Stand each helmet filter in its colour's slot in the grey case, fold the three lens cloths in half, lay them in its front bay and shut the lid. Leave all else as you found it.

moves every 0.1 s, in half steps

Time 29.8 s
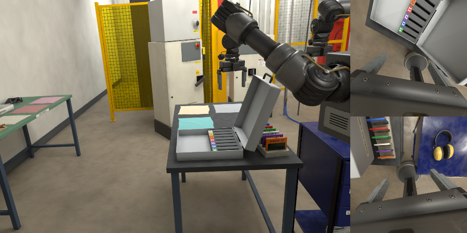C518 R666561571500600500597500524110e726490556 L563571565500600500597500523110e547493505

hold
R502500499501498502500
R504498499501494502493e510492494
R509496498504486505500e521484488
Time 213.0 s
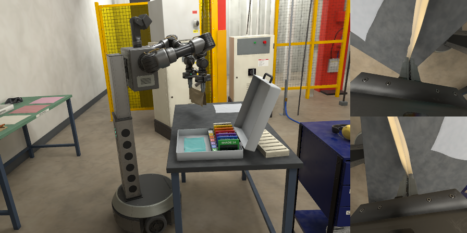C518 R545616747500600500591500541002e547522691 L524616794500600500409500459002e491524840

B482500480
R498496494 L498496494 B469501469
R494494490 B457501460
R491494492502500499500 B448502450
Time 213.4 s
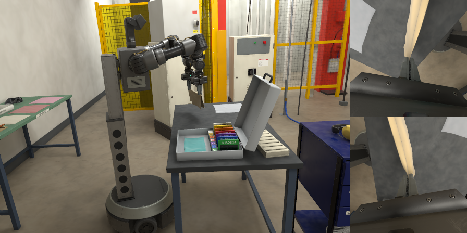C518 R534617727500600500596500529002e531522674 L519617776500600500404500471002e492524828

L490494498 B442502441
R496498498 B438502436
L501502502 B436503433
B438503432
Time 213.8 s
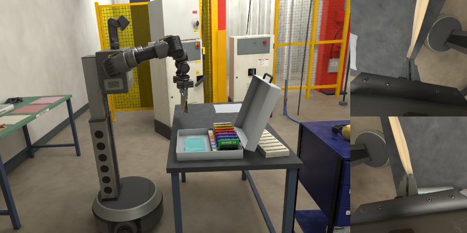C518 R507616698500600500600500509002e495522647 L502616749500600500400500490002e486524806

B443502437
R498498501 B451501446
B460501456
B473500469
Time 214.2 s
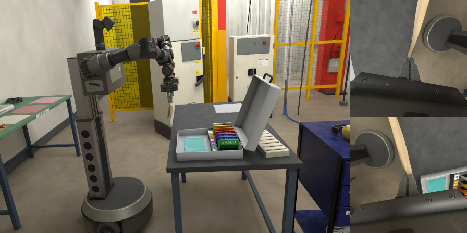C518 R482616680501600500600499494002e461522630 L485616731501600500400501506002e479524788

R508504504 L507504505 B486499484
B500499491
R508504504 L507504505 B514499483
R507502499 L506502500 B527499467
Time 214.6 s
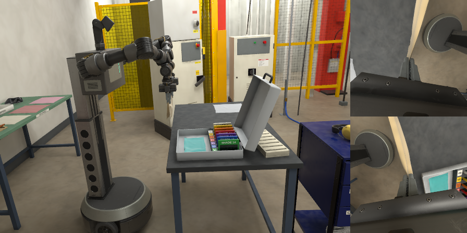C518 R483616676501600500600499490002e456522627 L487616728501600499400501509002e480524785

L506502495 B538498451
R504504489 L507502489 B548497440
L504502489 B555496433
R500502494 B560495429
